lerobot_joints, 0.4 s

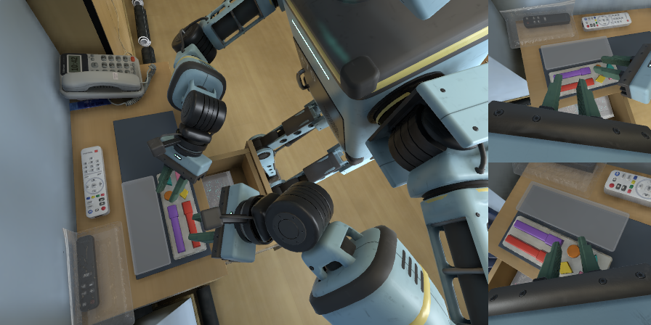R joints 87 4 -71 101 -153 82 45, 511 126 173, 51 39 -76, 60 -80 0, 28. L joints 114 76 -82 141 -120 62 47, 467 245 267, 59 -27 -76, -42 -91 0, 25. Torso joints 325. Base. Camera 478 340 721, -26 -39 -88, -94 32 14
{"right_j1.pos": 86.6, "right_j2.pos": 3.8, "right_j3.pos": -70.6, "right_j4.pos": 101.4, "right_j5.pos": -153.2, "right_j6.pos": 81.7, "right_j7.pos": 45.2, "right_grip.pos": 25, "left_j1.pos": 113.7, "left_j2.pos": 75.6, "left_j3.pos": -81.6, "left_j4.pos": 141.0, "left_j5.pos": -120.1, "left_j6.pos": 62.1, "left_j7.pos": 47.5, "left_grip.pos": 23, "t1.pos": 325.1, "forward.pos": 0.0, "left.pos": 0.0, "turn_left.pos": 0.0}

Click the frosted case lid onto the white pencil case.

{"right_j1.pos": 92.7, "right_j2.pos": 5.2, "right_j3.pos": -67.8, "right_j4.pos": 91.5, "right_j5.pos": -131.5, "right_j6.pos": 67.1, "right_j7.pos": 16.1, "right_grip.pos": 25, "left_j1.pos": 113.7, "left_j2.pos": 75.6, "left_j3.pos": -81.6, "left_j4.pos": 141.0, "left_j5.pos": -120.1, "left_j6.pos": 62.0, "left_j7.pos": 47.4, "left_grip.pos": 23, "t1.pos": 325.1, "forward.pos": -0.2, "left.pos": 0.1, "turn_left.pos": 0.0}
